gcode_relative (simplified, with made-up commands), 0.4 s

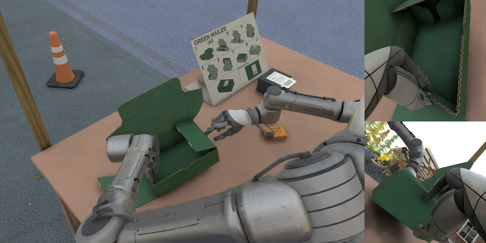R 563 -108 98, 43 65 -62, 15 63 76, 33, tips 13 18 134, 15 87 134, 7 47 80, -11 44 71. L 611 140 48, -11 1 -99, -40 91 6, 0, tips 16 -36 135, 21 -52 134, 7 -48 68, -11 -46 59. Base. Camera 24 558 938, 54 -51 -67, -69 -73 0

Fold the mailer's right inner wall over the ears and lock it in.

T1 G91 G1 X-0.1 Y-2.0 Z2.6 A5.6 B-1.6 C-0.2 S45.6
T1 M100 (index) 2.0 -4.3 1.9
T2 G91 G1 X0.2 Y0.3 Z-0.2
M100 (base) 0.1 0.2 0.1
